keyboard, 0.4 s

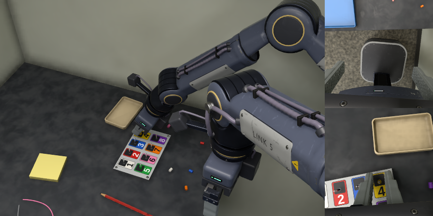R -72 896 805, -40 89 22, 47 0 88, 18. L 100 642 428, 0 100 0, 47 0 88, 110. Camera 928, -1 71 70, 100 1 0

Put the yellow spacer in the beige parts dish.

R> f4
